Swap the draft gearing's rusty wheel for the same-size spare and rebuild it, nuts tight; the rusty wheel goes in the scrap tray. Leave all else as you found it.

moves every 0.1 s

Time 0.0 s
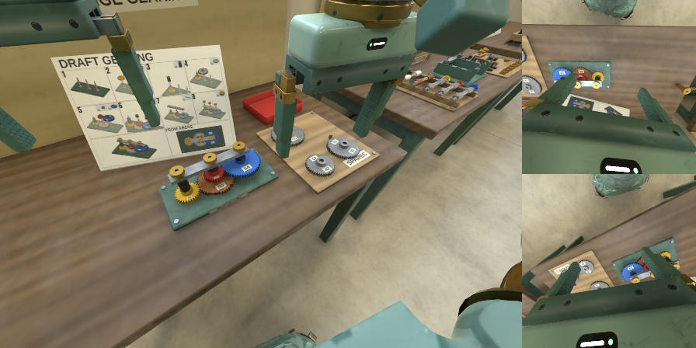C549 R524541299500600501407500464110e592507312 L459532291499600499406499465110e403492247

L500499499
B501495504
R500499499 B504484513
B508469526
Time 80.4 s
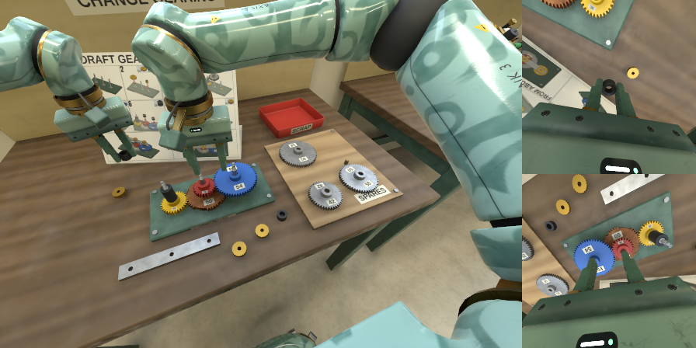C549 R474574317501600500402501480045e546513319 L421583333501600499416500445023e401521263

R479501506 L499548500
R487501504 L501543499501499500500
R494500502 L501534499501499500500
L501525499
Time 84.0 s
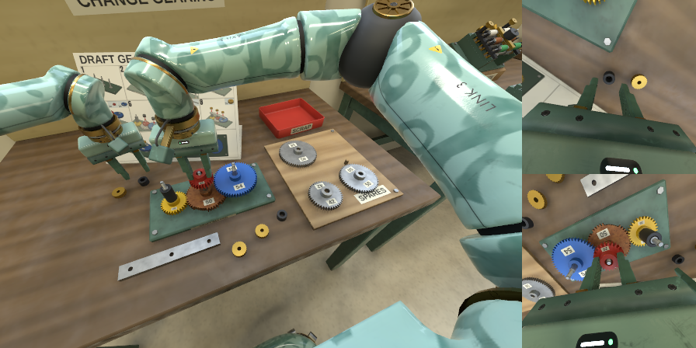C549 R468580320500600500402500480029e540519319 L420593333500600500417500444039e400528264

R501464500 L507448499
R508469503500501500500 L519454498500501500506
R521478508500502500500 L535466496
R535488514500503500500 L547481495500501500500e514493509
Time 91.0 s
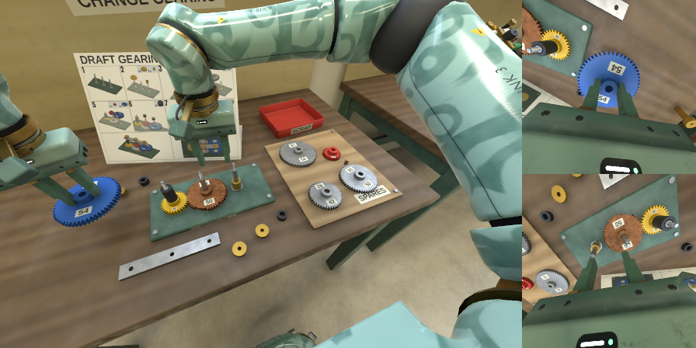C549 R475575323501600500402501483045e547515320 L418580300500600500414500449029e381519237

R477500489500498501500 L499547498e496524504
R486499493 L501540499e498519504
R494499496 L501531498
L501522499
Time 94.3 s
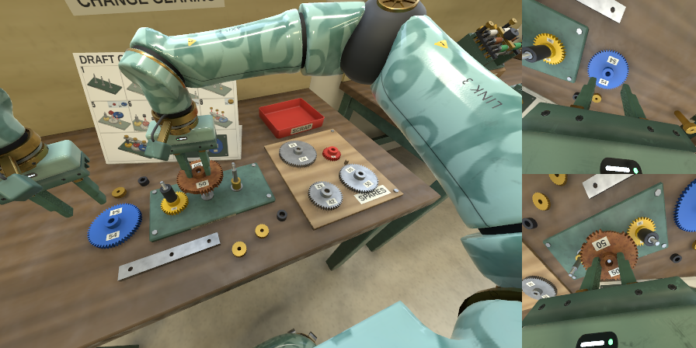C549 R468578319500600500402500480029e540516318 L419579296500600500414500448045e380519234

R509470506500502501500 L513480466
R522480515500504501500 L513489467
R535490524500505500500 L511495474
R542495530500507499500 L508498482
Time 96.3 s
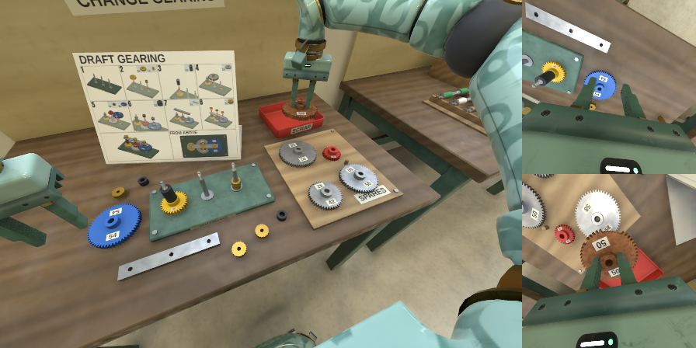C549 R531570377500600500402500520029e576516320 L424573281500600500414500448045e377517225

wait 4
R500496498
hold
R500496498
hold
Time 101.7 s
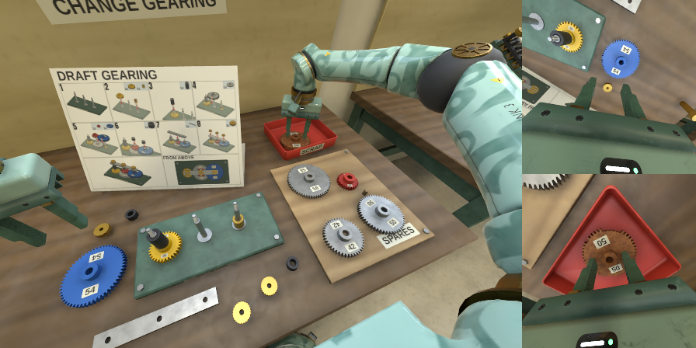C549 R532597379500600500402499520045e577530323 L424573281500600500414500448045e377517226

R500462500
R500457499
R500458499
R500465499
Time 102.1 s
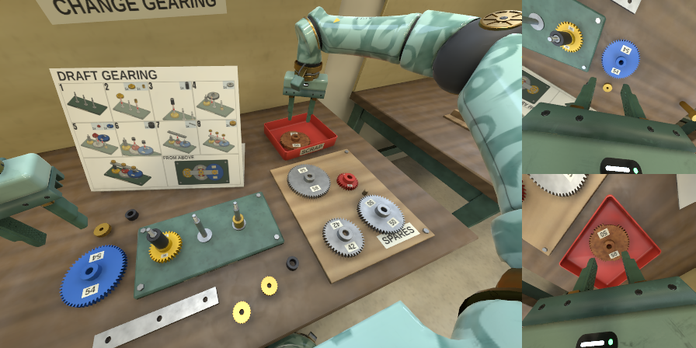C549 R532580379500600501402499520045e577522322 L424573281500600500414500448045e377517226

R500472500
R500480500
R500487500
R500494499
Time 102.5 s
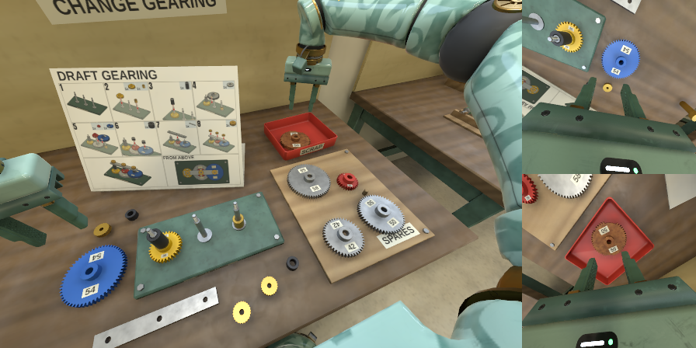C549 R532572379500600501402500520045e576518321 L424573281500600500414500448045e377517226

hold
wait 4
R501500500
hold
hold
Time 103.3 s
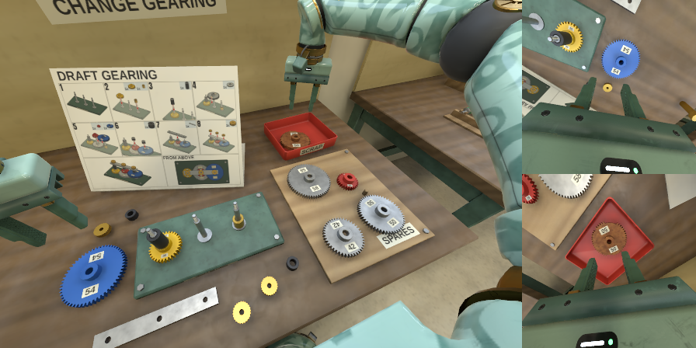C549 R532572379500600500402500520045e576518321 L424573281500600500414500448045e377517226

R500499500
hold
B499500500
B491502499
B476506498
R500497497500500500500 B461511497
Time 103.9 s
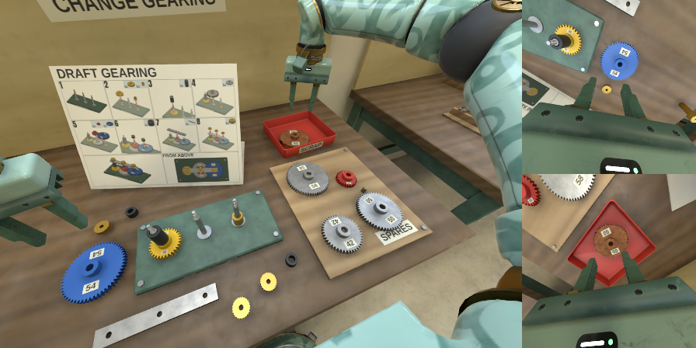C550 R532573378500600500402500520045e576517320 L424573281500600499414500448045e377517224

B452514495
R501497497 B451517492
B457513495
B469508498
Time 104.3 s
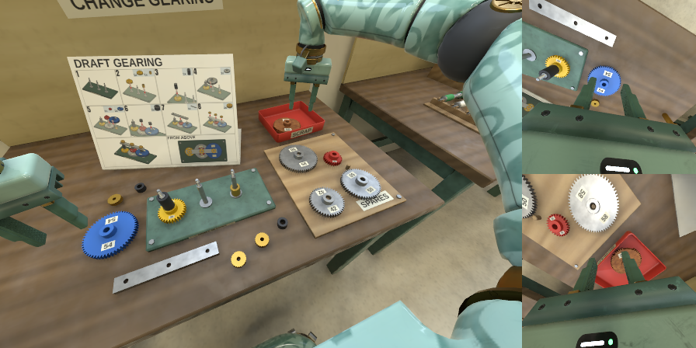C549 R532572379500600500402500520045e576518322 L424573281500600500414500448045e377517226

hold
hold
hold
hold
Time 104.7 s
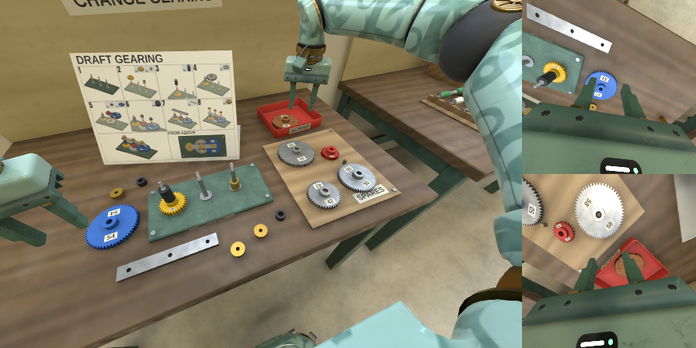C549 R532573379500600500402500520045e576518320 L424573281500600500414500448045e377517225

hold
hold
hold
R507500492 L497501507
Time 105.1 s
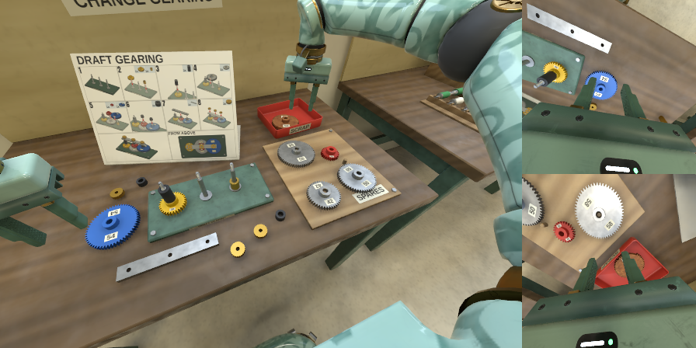C549 R532573379500600500402500520045e576518321 L424573281500600500414500448045e377517225

R515499482500499500500 L493501515
R526500471500498500500 L490503525
R532501463500497500500 L488504531
R536502458500497500500 L487504530
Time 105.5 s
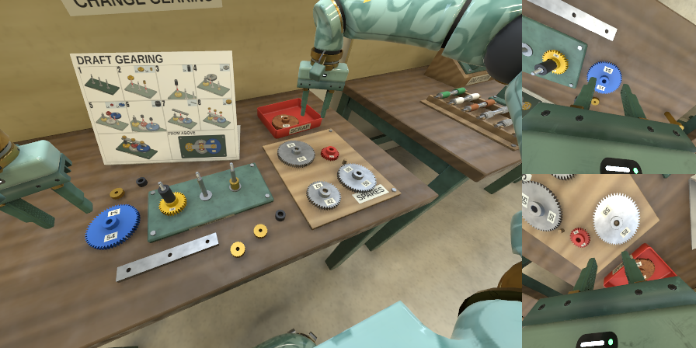C549 R541573368500600501401500517045e592517316 L420575291500600500414500448045e379517231

R538501456499497500500 L489503525
R538501456499497500500 L492502518
R538501456499497500500 L496501511
R538503456499497500500 L498500505
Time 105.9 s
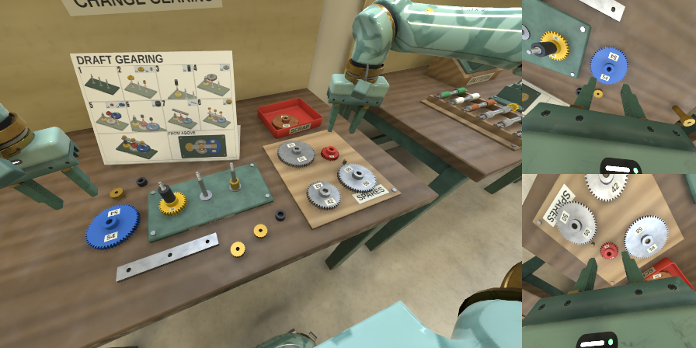C549 R557574351500600501401499513045e613520304 L417576299500600500414500448045e381518236

R537506457499497500500
R530520465499496499500
R522534474499495499500
R512540486499495499500
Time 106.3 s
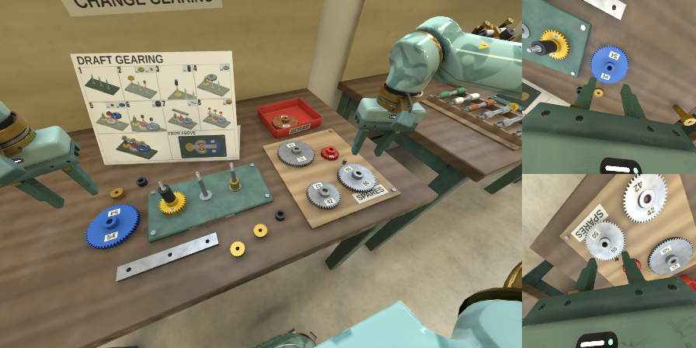C549 R569582337500600501400500507045e626530291 L417576299500600500414500448045e381518236

R505536494499496500500
R501526498499497500500
R500516499
R500507500
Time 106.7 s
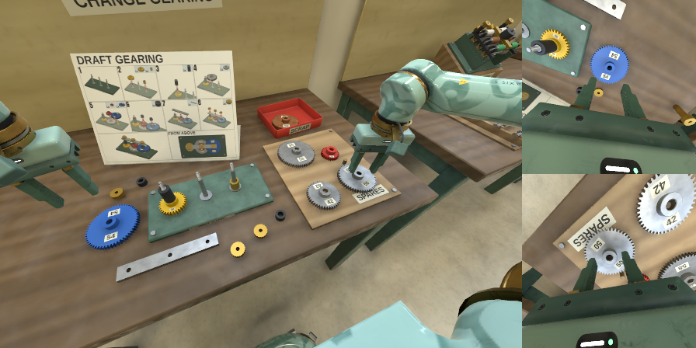C549 R570594335500600499400500503045e627533290 L417576299500600500414500448045e381518236

hold
hold
hold
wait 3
R500505501
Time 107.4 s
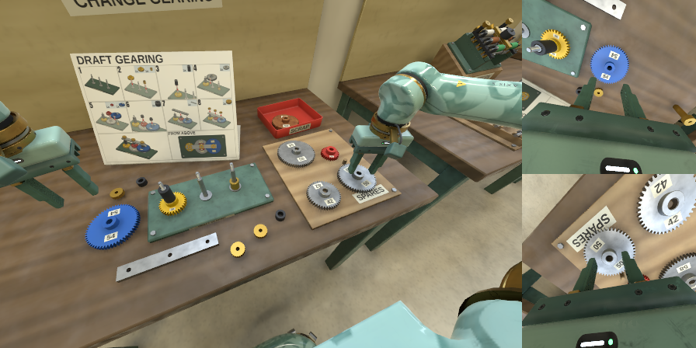C549 R570594335500600500400500503045e627533290 L417576299500600500414500448045e381518236

R500510502
R500512502
R501510501
R501506500
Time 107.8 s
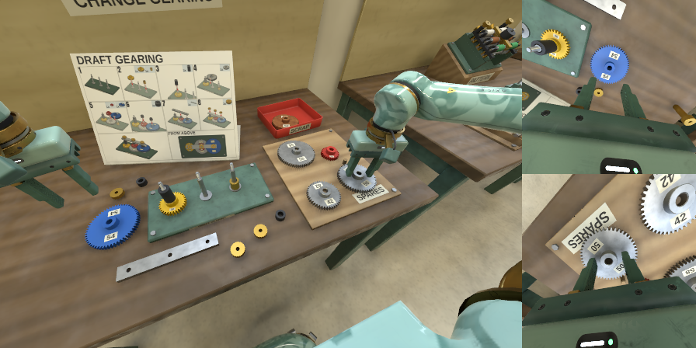C549 R570599336500600499400500503045e626534291 L417576299500600500414500448045e381518236

hold
hold
R500499499501500500472
hold
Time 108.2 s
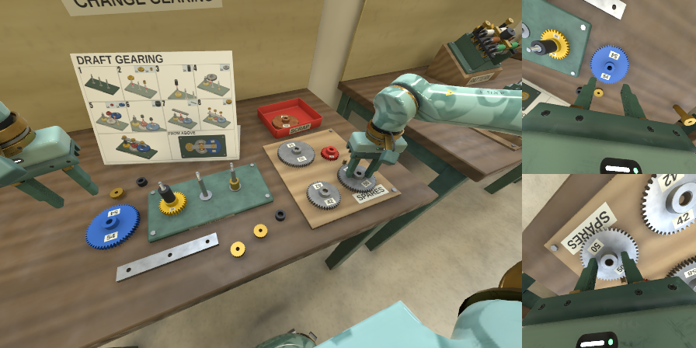C549 R571599336500600500400500503029e627534291 L417576299500600500414500448045e381518236

hold
hold
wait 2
R500489500
R500478500500499500500
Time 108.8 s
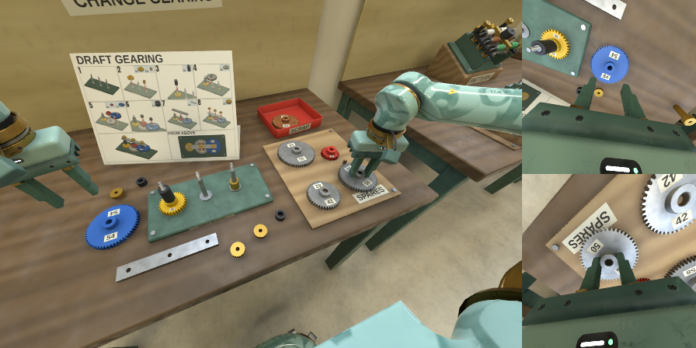C549 R571597336500600500400500503029e627534291 L417576299500600500414500448045e381518236

R499462500
R497450499500498500500
R489446498500497500500
R479451497500495500500e487477512
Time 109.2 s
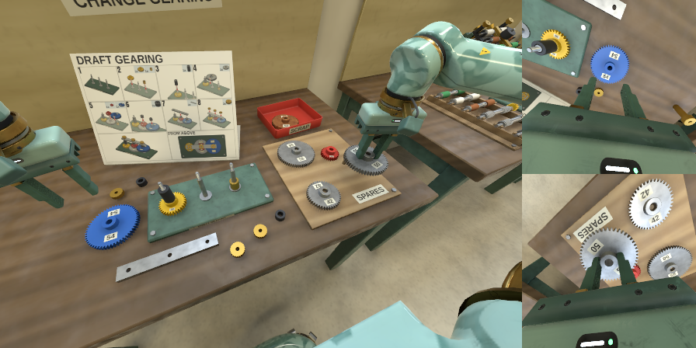C549 R568579336500600500400500499029e626530291 L417576299500600500414500448045e381518236

R464466495500495500500e481474519
R453480493500494500500e475475524
R447492491500494500500e470481528
R446496491500494500500e467484528
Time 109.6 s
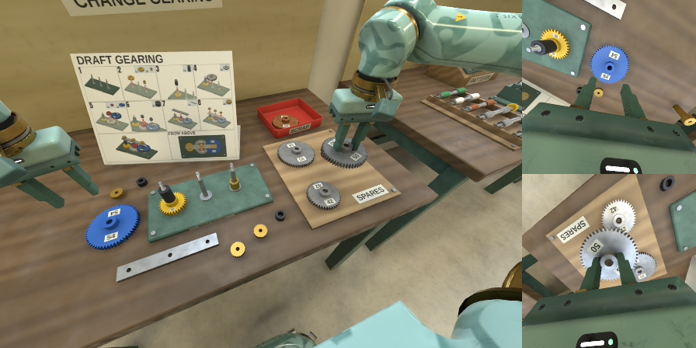C549 R549572333501600500400500491029e616521301 L416576299500600500414500448045e381518236

R445497490500495501500e462486528
R445498491501495501500e459487526
R445498491501494501500e455489525
R445497491500494500500e452490523
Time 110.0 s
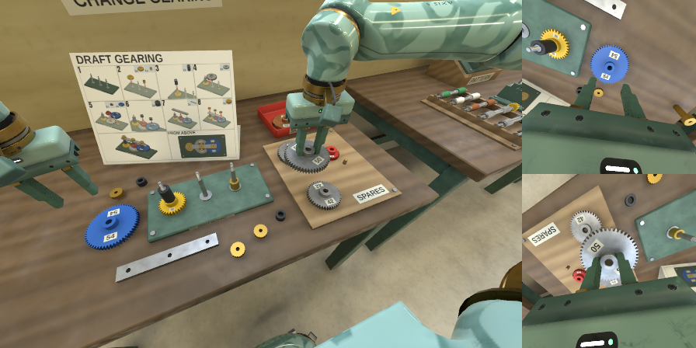C549 R526572329501600500401501483029e599515311 L417576299500600500414500448045e381518236

R445497490500495500500e451491520
R446498490500495501500e451493516
R445497491500494501500
R446497491500494501500
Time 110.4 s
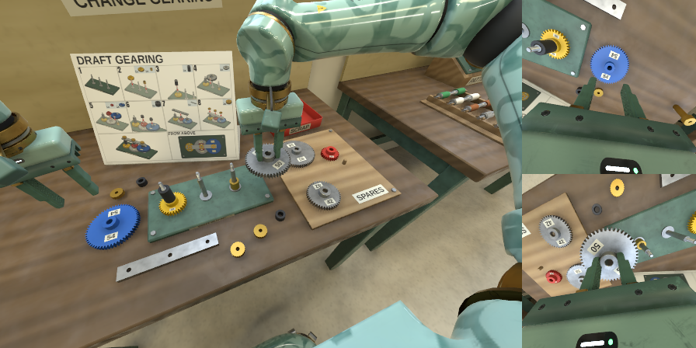C549 R504572325501600499403501475029e578512319 L416576299500600500414500448045e381518236

R445497491501495501500
R446498491501495501500
R446497491500494501500
R449497492500495501500
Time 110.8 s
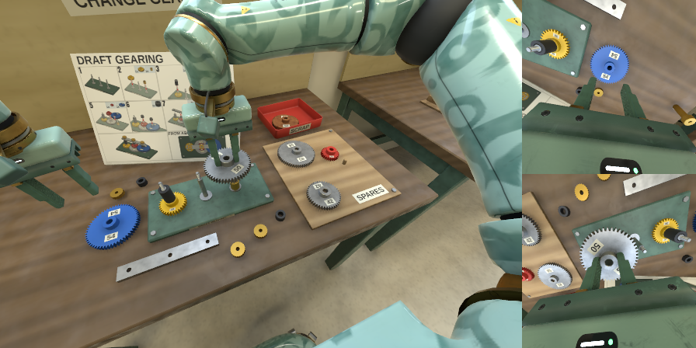C549 R481572321500600499405500468029e556512320 L417576299500600500414500448045e381518236

R456497493501496501500
R464498494501496500500
R475497495
R484497497500498501500
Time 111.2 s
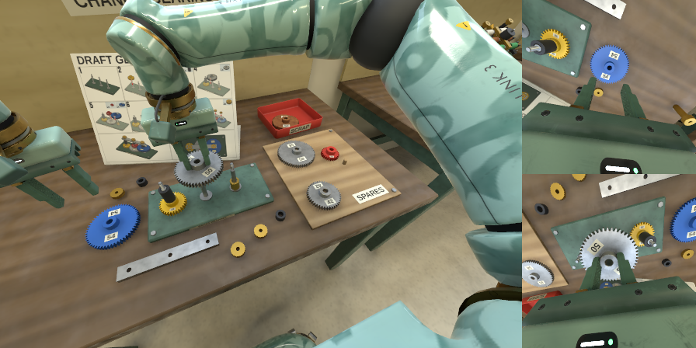C549 R468572319501600500407501464029e541512317 L417576299500600500414500448045e381518236

R493497499
hold
hold
R500497499
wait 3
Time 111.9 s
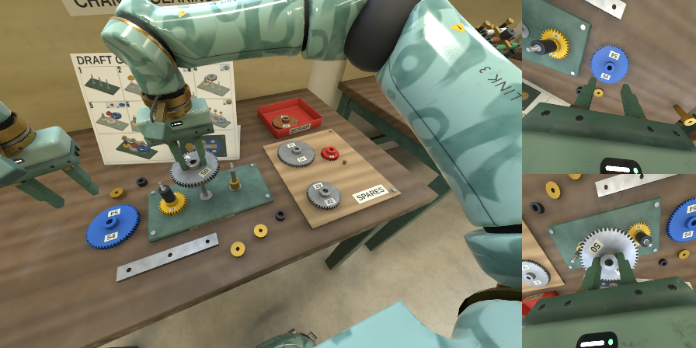C549 R467573319500600500407500463029e539513317 L417576299500600500414500448045e381518236

R500500500500498500500
R499503500500496500500
R499508499
R500511499
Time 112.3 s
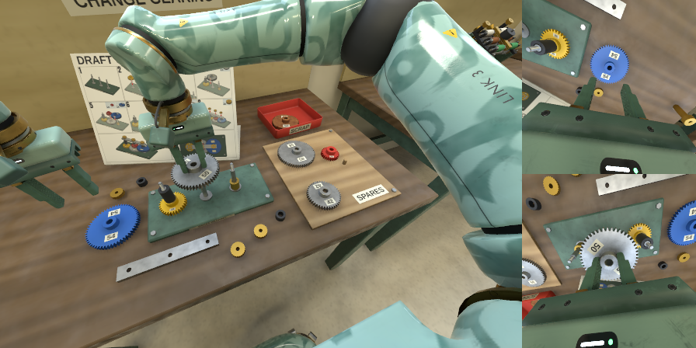C549 R466576319500600500409500459029e539514317 L417576299500600500414500448045e381518236

R501514499500499500500
R501514499
R501517498
R500520499
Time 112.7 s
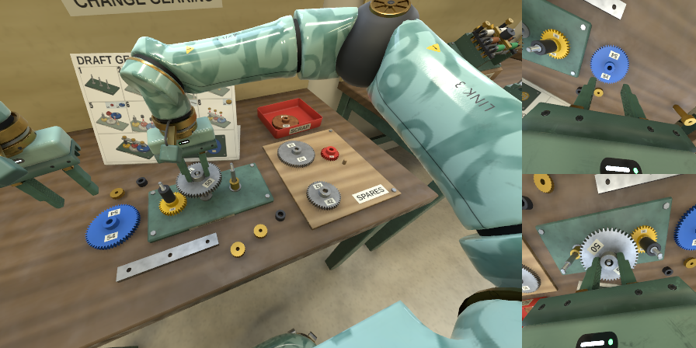C549 R466584319500600500409500459029e538518319 L417576299500600500414500448045e381518236

R500522499
R501521499
R501516499
R500509499
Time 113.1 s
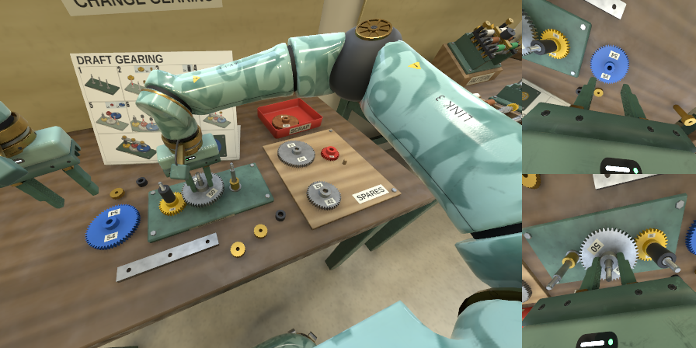C549 R466592319500600500409500459029e538524320 L417576299500600500414500448045e381518236

R500502499
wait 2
R501497499
hold
R500500499 L500504499
R500505499500499500500 L500513499
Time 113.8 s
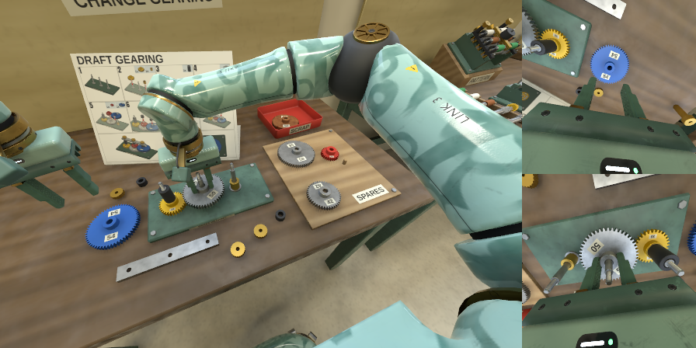C549 R466594319500600500409500459029e538525320 L416577299500600500414500448045e381518236

R500508499500498500500 L500524499
R501509499 L501534499
R501506499 L501537499
L500534499
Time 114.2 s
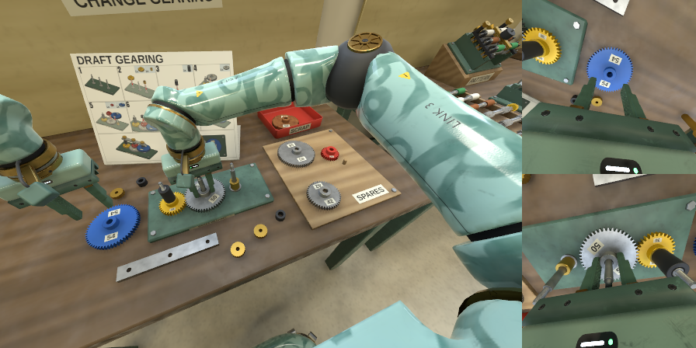C549 R466598319500600500410500457029e537527320 L417589299500600500414500448045e380524237

L500526499
L500518499
L500509499
L500503500
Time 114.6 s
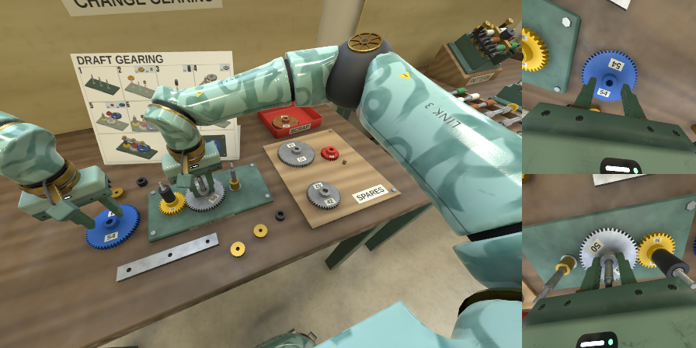C549 R466598319500600500410500457029e537527320 L417598299500600500414500448045e379529238

hold
hold
hold
L500505499
L500510499
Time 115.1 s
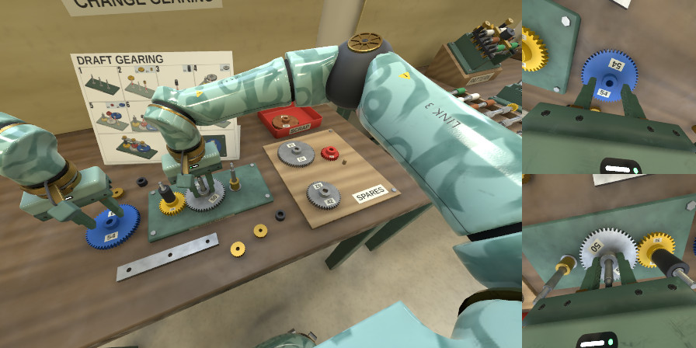C549 R466598319500600500410500457029e537527320 L417599299500600500414500449045e379529238

L499512499
L500509500
L500505500
hold
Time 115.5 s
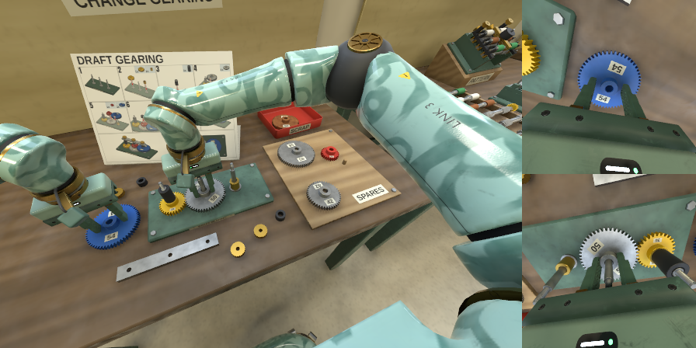C549 R466598319500600500410500457029e537527320 L416603299500600500414500448045e379531239

hold
R500502499500500500516 L500499499500500500472
hold
hold
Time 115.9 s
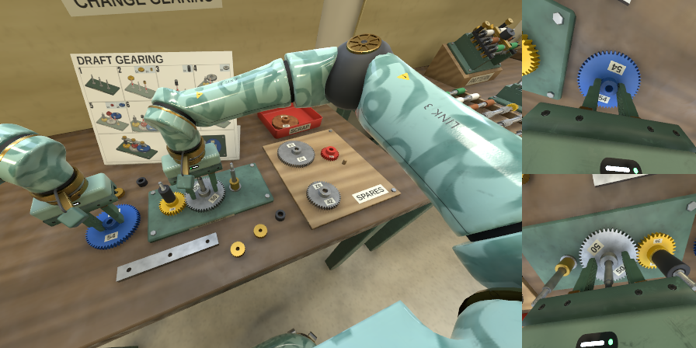C549 R466598319500600500410500457045e537528320 L416603299500600500414500448029e379531239

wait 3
R500490500 L500490500
R500479500 L500479500
R500464499 L501463500501501500500
R502455499 L503450499
